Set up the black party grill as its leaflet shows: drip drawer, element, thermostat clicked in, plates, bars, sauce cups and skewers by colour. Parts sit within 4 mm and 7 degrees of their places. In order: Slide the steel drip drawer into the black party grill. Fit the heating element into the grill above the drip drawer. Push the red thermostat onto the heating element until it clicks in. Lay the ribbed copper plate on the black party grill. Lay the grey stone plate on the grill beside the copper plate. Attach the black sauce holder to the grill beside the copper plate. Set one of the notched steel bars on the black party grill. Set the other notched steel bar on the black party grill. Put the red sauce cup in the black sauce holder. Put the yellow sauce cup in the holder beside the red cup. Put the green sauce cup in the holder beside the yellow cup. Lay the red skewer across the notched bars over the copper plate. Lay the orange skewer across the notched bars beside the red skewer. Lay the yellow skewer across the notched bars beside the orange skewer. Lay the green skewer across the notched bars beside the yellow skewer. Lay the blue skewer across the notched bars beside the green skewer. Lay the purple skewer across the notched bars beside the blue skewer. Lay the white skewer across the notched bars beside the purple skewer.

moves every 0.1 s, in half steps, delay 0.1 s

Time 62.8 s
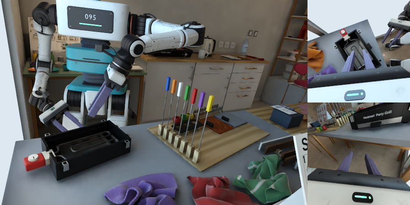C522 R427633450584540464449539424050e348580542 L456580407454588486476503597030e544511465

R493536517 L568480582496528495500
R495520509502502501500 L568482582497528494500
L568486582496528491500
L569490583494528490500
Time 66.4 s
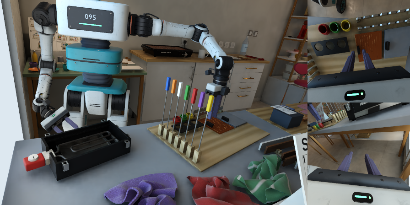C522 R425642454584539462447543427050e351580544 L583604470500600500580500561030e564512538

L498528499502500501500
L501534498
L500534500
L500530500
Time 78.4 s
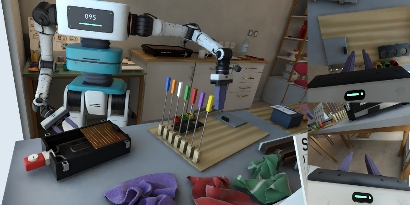C522 R425642454584539462447543427050e351580544 L599597484511597480422496438029e555512560

L554528530498502492500e500510500
L530528516499502495500e501512498
L512518507e502506497
Le501500498
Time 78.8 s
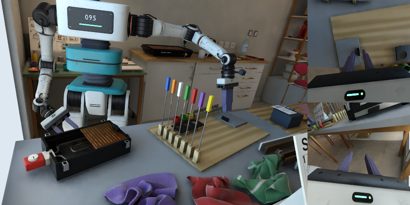C522 R425642454584539462446543427050e351581544 L610603490515597479421499439029e555514560

L500500500
hold
L500502500
L498514499
L499526497
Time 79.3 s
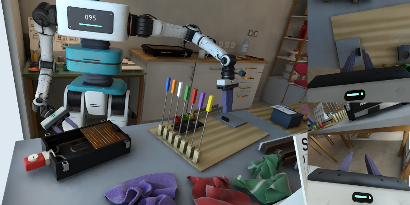C522 R425642454584539462447543427050e351581544 L610604490516597479421500439029e555514560

L499532497
L499532497
L500528500e500512496
L500524500
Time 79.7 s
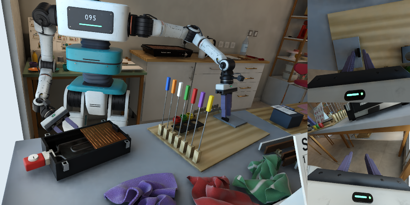C522 R425642454584539462447543427050e351581544 L609610490516597479421500439029e556515558

L500514500
hold
hold
L499500502501500498471
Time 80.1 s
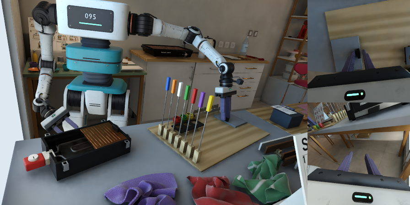C522 R425642454584539462447543427050e351580544 L609613489516597479421500439029e556516557

hold
L500500500500500500500
hold
hold
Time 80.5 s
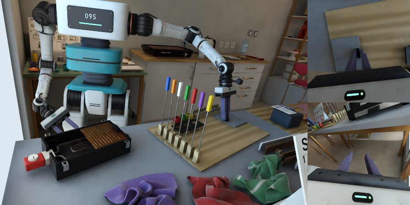C522 R425642454584539462447543427050e351580544 L609613490516597480421501439011e556516557

hold
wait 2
L496478495
L487454490499500502500
L470434475497500501500
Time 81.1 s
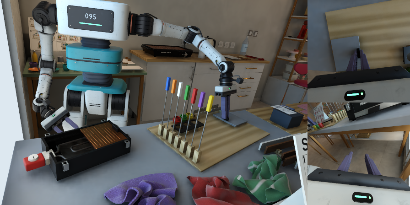C522 R425642454584539462446543427050e351580544 L609610489515597479421500439012e556516557

L451424462496502502500e495486513
L441424451498502503500e497494505
L436428448498502503500
L435430445495502504500
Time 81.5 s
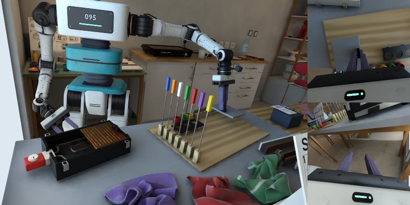C522 R425642454584539462447543427050e351580544 L596593479512597477420496440012e555512560

L432434446497502505500
L431434443497502505500e511502481
L431436443495502504500
L430436445495502504500
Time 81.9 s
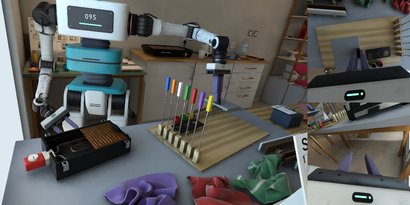C522 R425642454584539462446543427050e351580544 L581579467508596475420491441012e557512557

L429438447497502505500
L429438444498502503500
L429438444496502502500
L428440446495502504500
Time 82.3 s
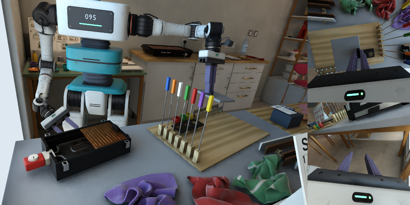C522 R425642454584539462446543427050e351580544 L565565454505596472420487442012e561511548

L429440447495502504500
L430440445496502502500
L429440444496502502500
L426440445498502503500
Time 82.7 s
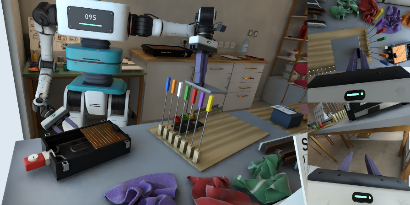C522 R425642454584539462446543427050e351580544 L549552442501595470420483443012e565509533

L425442446496502502500
L423448445496500502500
L422452447
L419458445497500501500e488478407
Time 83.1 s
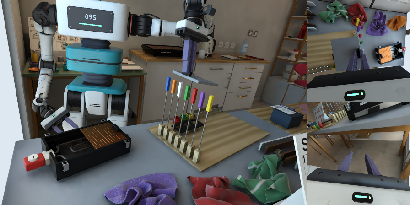C522 R425642454584539462446543427050e351580544 L534542432499595468420480443012e566508517

L414466445
L413476446
L410488447
L409500449499498497500
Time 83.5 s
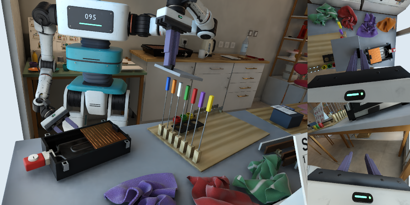C522 R425642454584539462446543427050e351580544 L512536418499595467420480443012e560502490

L409512453500498496500
L413522455502498497500
L414530456502498497500e442492421
L415538459503498495500e439496427
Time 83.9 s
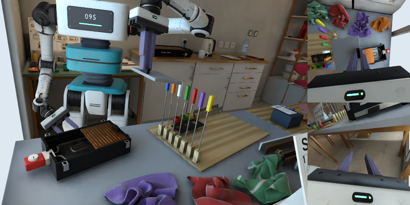C522 R425642454584539462446543427050e351580544 L495540409502595469421482441012e551501475

L416544462503498495500e434500431
L417550463503498495500e431506436
L419552464503498495500e426512440
L421554465503498495500e423516445
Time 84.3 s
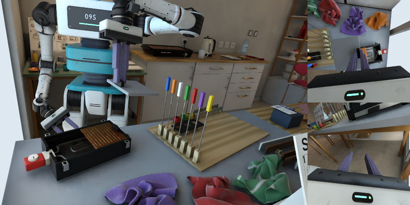C522 R425642454584539462446543427050e351580544 L476551400506596471422487439012e537501460

L423556466503498495500e424518452
L426560468504498493500e418516458
Re502504501 L426562468504498493500
L428562469503498495500
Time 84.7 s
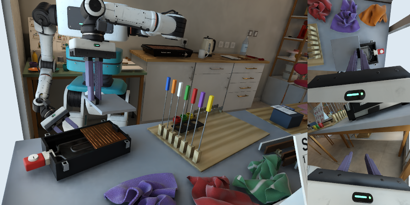C522 R425642454584539462446543427050e351581544 L457567391511596475422493437012e514506447

L428562469503498495500
L431568471505498496500
L433568472503498495500
L439570473503498495500
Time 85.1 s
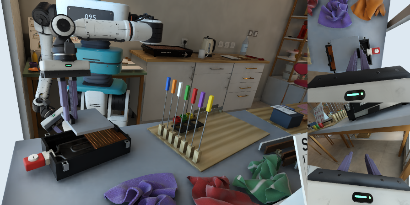C522 R425642454584539462446543427050e351580544 L441582384514597478424497436012e493513442

L446568477503498495500
L464554483502500497500
L480538491
L495518497501500498500
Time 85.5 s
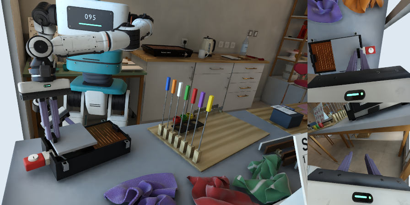C522 R425642454584539462446543427050e351580544 L432595380516597480424499435012e477520444

hold
hold
hold
hold
L502498501502500497500
